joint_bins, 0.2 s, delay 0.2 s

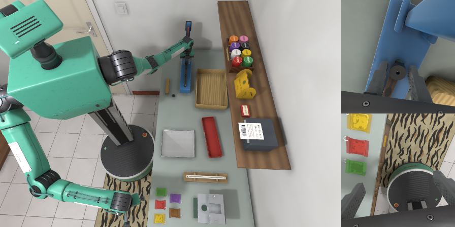R joints 50 3 -66 74 46 -95 60, 570 74 195, 0 0 -100, 0 -100 0, 110. L joints -38 20 109 55 30 -87 51, -317 753 91, 1 0 -100, 28 96 0, 34. Torso joints 867. Base. Camera 678 285 1229, -45 13 -88, 35 94 -4

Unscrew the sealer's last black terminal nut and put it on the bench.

128 128 128 128 128 128 128 255 120 126 114 129 143 134 54 78 128 128 128 128
